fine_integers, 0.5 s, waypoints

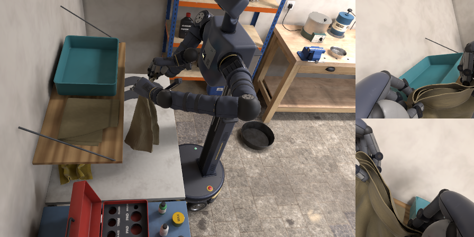R 424 59 1304, 53 13 -84, 84 -20 50, 0, tips 17 35 125, 23 50 126, 4 48 126, -12 47 122, -27 49 109. L 481 176 1332, -1 -54 -84, -61 67 -42, 0, tips 24 -55 118, 20 -71 125, 5 -41 122, -12 -55 122, -27 -87 110. Base. Camera 680 1120 2204, -26 -63 -73, -96 24 13
42360,5944,130395,21271,18058,7353,0,1702,3477,12529,2285,4987,12557,409,4777,12609,-1217,4661,12180,-2697,4859,10925,48136,17623,133179,9096,-26899,7878,0,2359,-5493,11817,2043,-7108,12466,455,-4121,12227,-1232,-5492,12173,-2745,-8708,10985,0,0,0

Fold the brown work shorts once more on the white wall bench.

42295,5943,130397,21266,18061,7343,0,1656,5493,11821,1959,3751,12073,420,4150,12287,-1215,4747,12150,-2685,4858,10925,48161,17629,133249,9096,-26883,7904,0,1945,-6998,10889,2072,-5865,12141,529,-3647,11941,-1247,-5546,12164,-2775,-8791,10993,-50,0,-7
